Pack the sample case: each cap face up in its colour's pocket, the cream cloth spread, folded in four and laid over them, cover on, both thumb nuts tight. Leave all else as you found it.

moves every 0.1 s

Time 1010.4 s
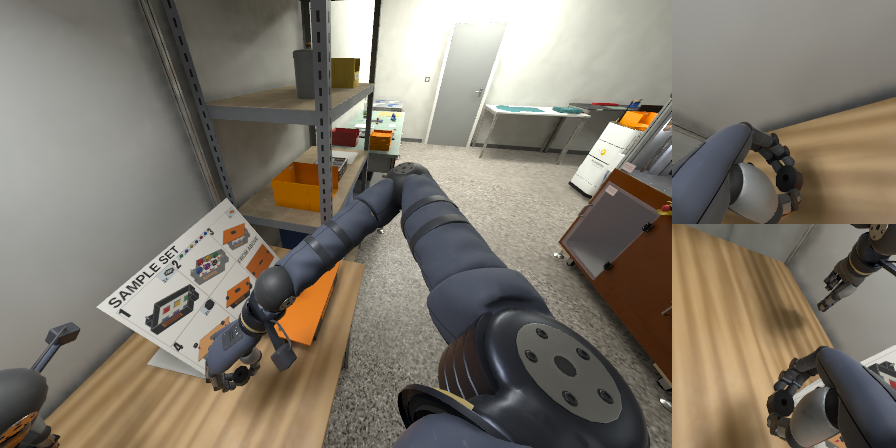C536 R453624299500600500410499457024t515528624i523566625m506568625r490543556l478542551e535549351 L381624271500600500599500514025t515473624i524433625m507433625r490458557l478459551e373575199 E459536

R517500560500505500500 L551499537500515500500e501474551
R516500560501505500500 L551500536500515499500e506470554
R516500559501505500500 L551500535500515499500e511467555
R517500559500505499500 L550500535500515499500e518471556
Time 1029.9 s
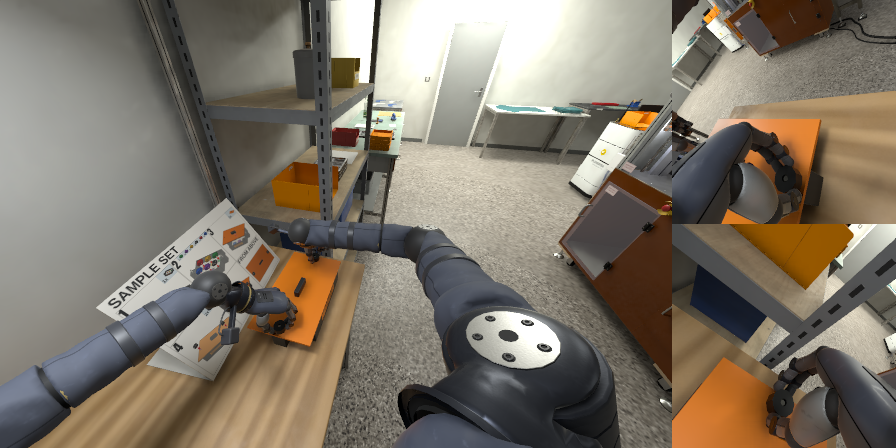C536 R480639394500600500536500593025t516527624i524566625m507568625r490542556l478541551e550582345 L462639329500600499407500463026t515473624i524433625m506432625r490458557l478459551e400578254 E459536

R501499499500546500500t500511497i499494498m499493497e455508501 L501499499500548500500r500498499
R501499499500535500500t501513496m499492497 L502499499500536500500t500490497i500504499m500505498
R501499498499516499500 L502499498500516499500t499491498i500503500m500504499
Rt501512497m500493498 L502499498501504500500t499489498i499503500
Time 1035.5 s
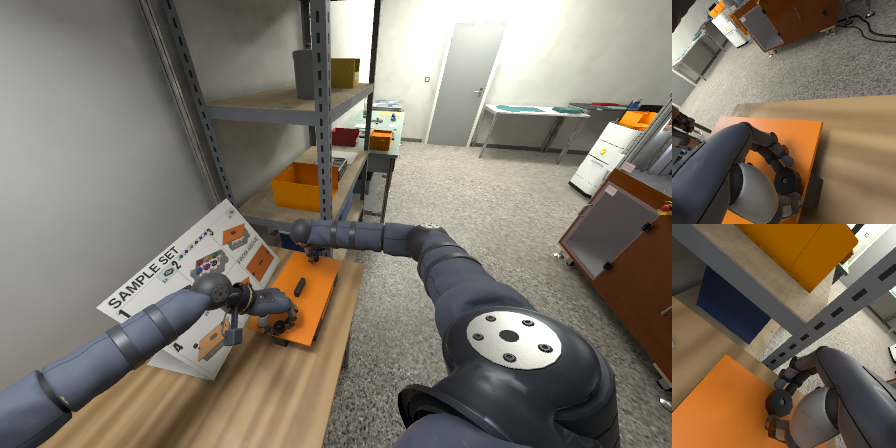C536 R480639394501600500516500599030t516524624i524569625m506570625r490543556l478542551e551582346 L462639329500600499416500445031t515476624i523431625m506431625r490458556l478458551e400580253 E459536

R500500499499460500500t500499500i500501500 L500500499500460500500e490516483
R500500500499460501500 L500500500500460500500t500501500m500499500r500500503l500501503e498523486
R501500500500460501500 L499499501500459500500
R501500500500460501500i500501500r500499502l500499501 L500500501501459500500
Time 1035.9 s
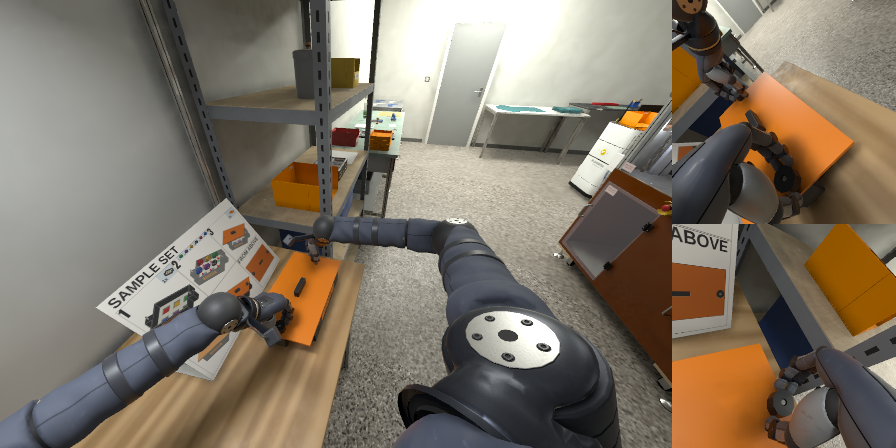C536 R480639394501600500458500591032t516523624i524570625m506571625r490543556l478542551e564577344 L462639329500600499461499408032t515477624i523431625m506429625r490458559l478459553e398587248 E459536

R501500500500462500500t499499500r500496504l501497503e515484499 L500500501501461501500r500501502
R501500500500463500500r500498506l501498505 L500499501500462501500l501500501
R501500501499464500500 L499500500500464500500
R501500501499466501500r500501503l500500503 L500501500500465500500i500499500r500500502l500500502
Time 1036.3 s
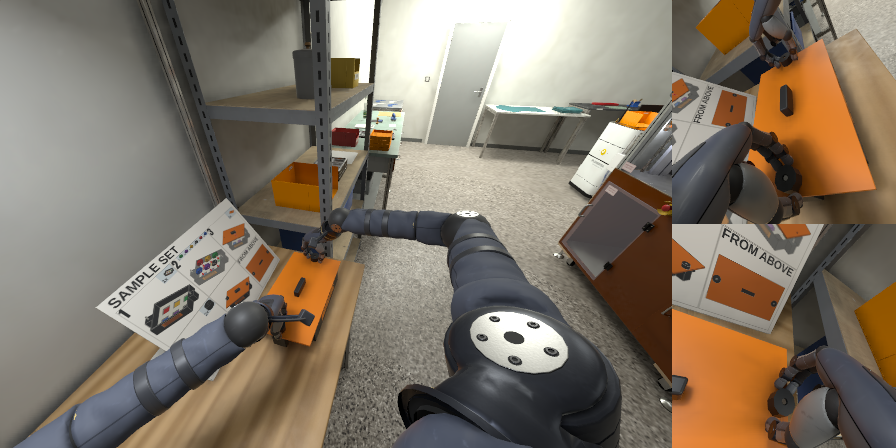C536 R480639394501600499417501556033t515523624i524571625m506571625r490541562l479540555e568572344 L462639329501600500514500401032t515477624i523431625m506429625r490459560l479459554e404594249 E459536

R500499501500467501500r500500502l500500503 L500500500500466501500
R500499500500466500500r500500502l500500502 L500500500499466501500r500500502e525504516
R499500499500463500500r500500502l500500502 L500500500499464500500l500501501e525496520
R499499499500461501500r500499503l501500502e476517503 L500500500500462500500t500499500i500499501r500501503l501501503e526490523
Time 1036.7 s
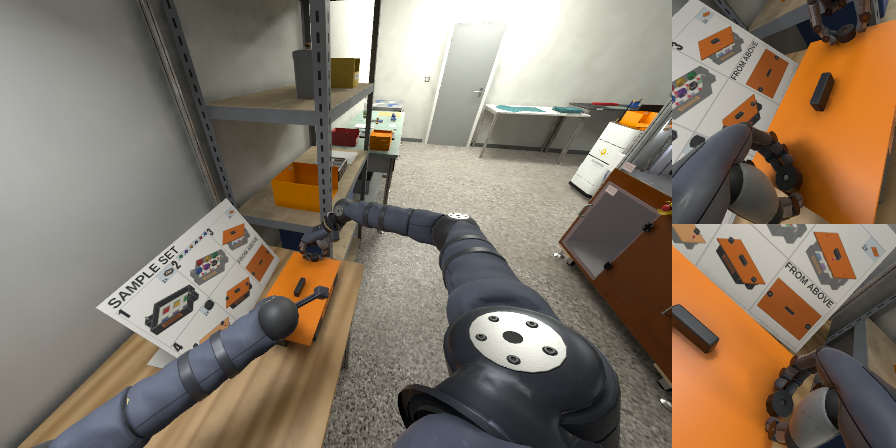C536 R480639394501600500401501515033t515523624i524571625m506571625r490541564l478540558e564574345 L462639329501600500556499417033t515477624i523430625m506429625r490459562l478460556e414596256 E459536

R499500499500469501500t500504500i500495500m500496500 L500500500500470501500t500495500i500503501r500501504l501501504e521490519
R500501499500484500500 L500500500500484501500i500504500
R500499500501504500500i500495500 L500500500500505500500t500498500
R500499500501525499500t500499500i499500500m500501500 L500500499500525500500t500497499m500503499r500500499
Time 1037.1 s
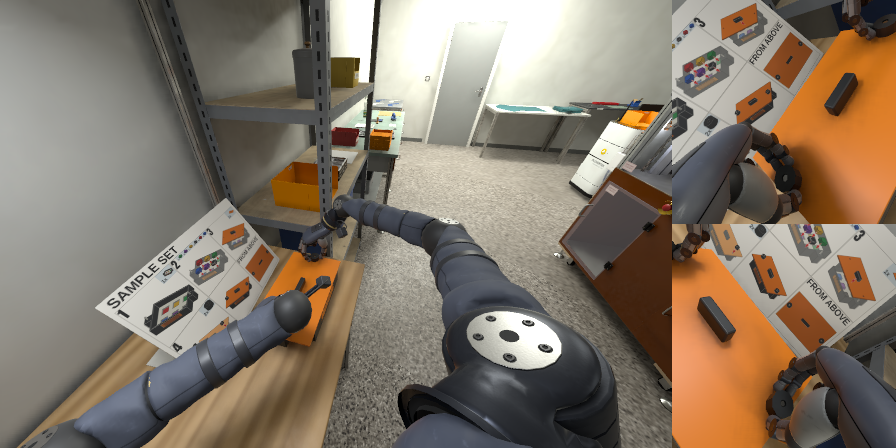C536 R480639394500600500400500496027t515525624i524566625m506568625r490540566l479539559e559578345 L462639329500600500571500429029t515474625i524432625m506429625r490460566l479461560e419593260 E459536

R500499499500537499500t500505499i499498499m500499499r500501499l500500499 L499499498500537500500t500495498i500503499m500504499r500500497l500500497e468489487
R500499499500538500500t501510498i499495499m500496499r500500497l500500497 L500499499500539500500t500493498m500504499
R500500500500536501500t501514497i499494498m500494498e516495495 L500499500500537500500t500493498i499504499m500504499r500500497l501500497
R500500500500535501500t501508498i499496499m500495499r500500497 L501499500500535499500t500492499i499505499m500504499r500500497l501499498
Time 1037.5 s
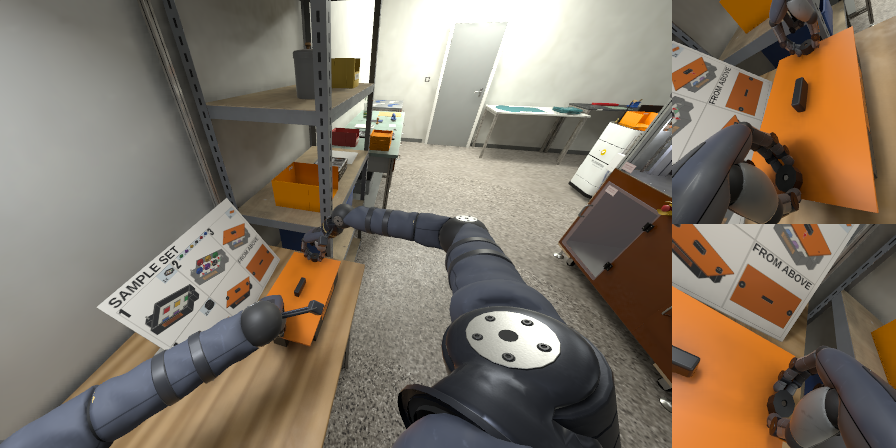C536 R480639394500600500412500548024t515527624i524566625m506568625r490540563l479540557e568575343 L462639330499600500523500403026t516472624i524432625m506431625r490460563l479461557e407589254 E459536

R500500500500536500500i499495499m500495499r500500497l501500498 L501499499500536499500t500492498r500500497l501499498
R500500500500538500500r500500497l501501498 L500499499500538499500t500491498i500505499m500505499r500500497l500500498e479483490
R500499500500539500500r500500497l500501498 L501500499500539500500t501490498i500506499m500506499r500500497l500500498e482476495
R501499501501539500500t501508498m500494498r500500497l500500498 L501500499500538500500m500506498l500500498
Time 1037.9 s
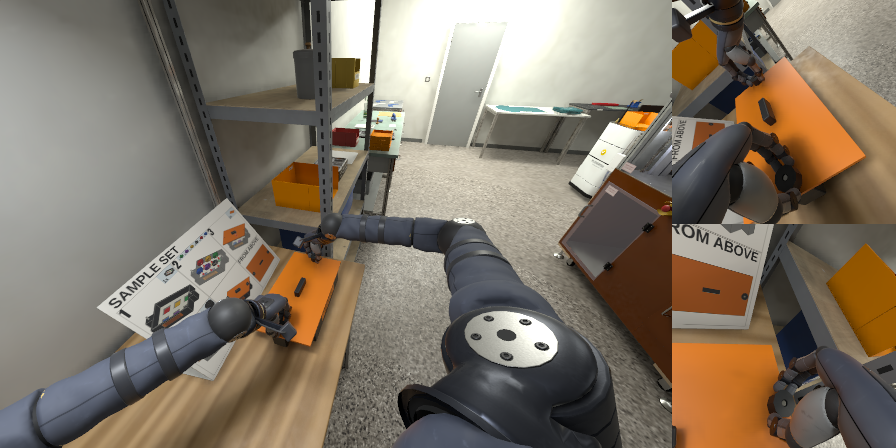C536 R480639394500600499451500587025t515527624i524566625m506568625r490540560l479540554e567576343 L462639329499600500468499405025t515472624i524433625m505431625r491460559l479460554e398582250 E459536

R501499501501538500500t501510498i499494498m500493498l500500498 L501500499500537499500t501489497i499507498m500506498r500499498l500499498
R501499500500537500500t501507499i499495499m500495498r500501497l500501498 L501500499500536499500t501488497l500499498
R501499500500537500500l500501498 L501499499500536500500t501487497m501507498r499499498
R501499500500537500500 L501499499500536500500i499507499r499499499
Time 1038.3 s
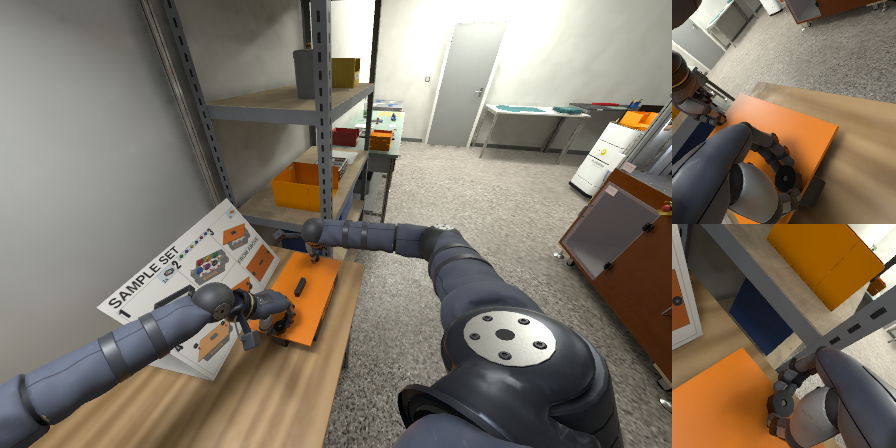C536 R480639394499600500503500600025t515527624i524566626m507568625r491541557l479541552e558581344 L462639329499600500424499435025t515472624i524433625m506432625r490459557l479459552e397576251 E459536

R501500500500536499500r499501499l500501499 L501499499500536500500l500499499
R501499499500538499500 L501500499500539499500t501486496m500507498r500498499e519506515
R502499499500543499500 L501500499500544499500
R502500499500541500500t500508498r500502499 L502499499500542499500
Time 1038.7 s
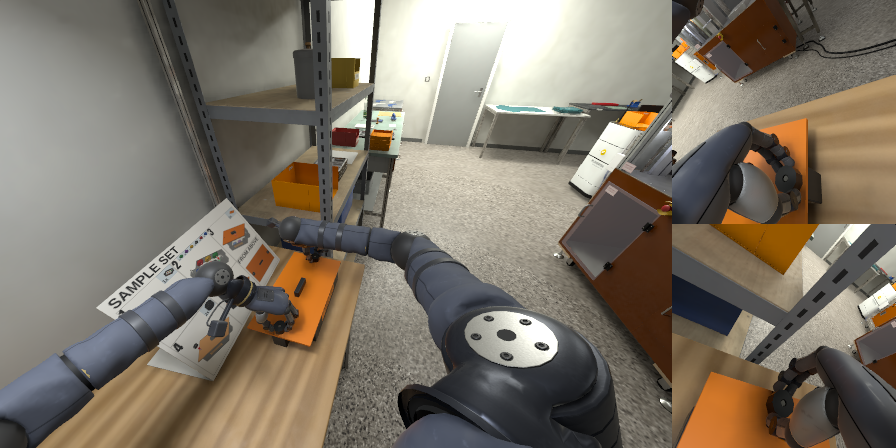C536 R480639395500600500559500581025t516527624i524566626m507568625r490541556l478542551e543586344 L462639329500600500401500488025t515472624i524434626m506432625r490458556l478458551e405579257 E459536

R501499498500525500500t500510497i499494498m499494498 L502499498500526500500
R501499498500509499500t500511497i499493498m499493498
Rt500512497 L502499498501502500500
hold
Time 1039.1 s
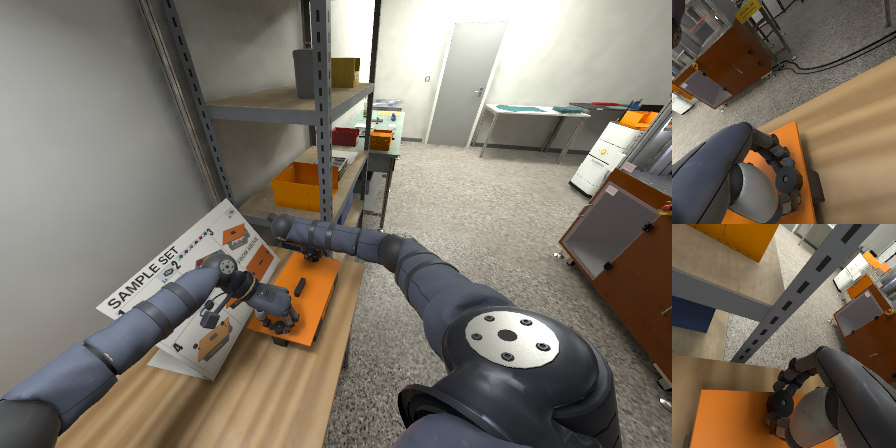C536 R480639395500600501570499571024t516527624i524566625m506568625r490543556l478542551e536588344 L462639329501600500400501503025t515473624i524434625m506433625r490457556l478458551e410580261 E459536

L502499498500500500500t502486496i499505498m500505498
R502499498499498500500t499508498i499495498m500495498 L502499498500498501500t501490498i499503499m500504499
R502499498499493500500t500502500i500499500m500499500 L502499498500493501500t500497500i500501500m500501500
R501499498500485500500t500499500i500501500m500501500 L502499498500486500500t500501500i500499500m500499500e487497492
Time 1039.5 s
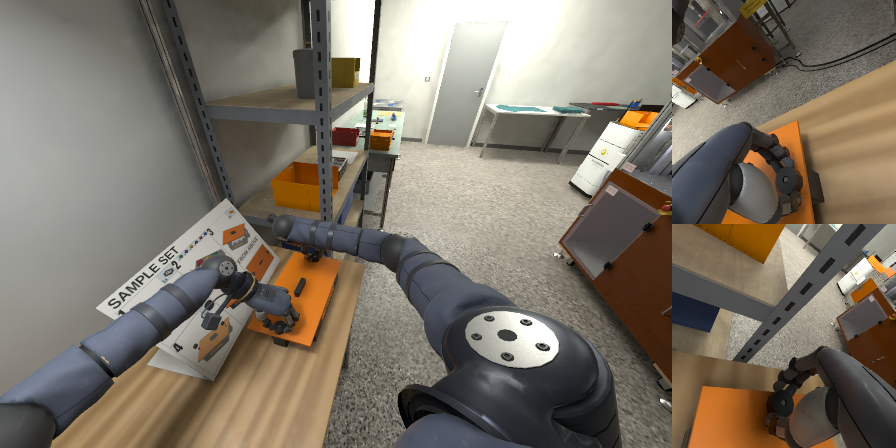C536 R480639394500600500568500574025t517527624i524566625m506568625r490543556l478542551e537587344 L462639329500600500400500499026t514474625i524434625m506433625r490457556l478458551e409580260 E459536

R501499498500471500500t500498500i500502500m500502500 L501500499500472500500t501502500i500498500m500498500
R501500498500459500500t499497500i500503500m500503500e541491501 L501500499500460501500t501502500i500496500m500496500
R501500499500457501500i500502500 L500500499501457501500t501502500i500496500m500497500
R501500499499460501500t499499500i500503500m500501500r500499501l500500501 L500499499501461500500
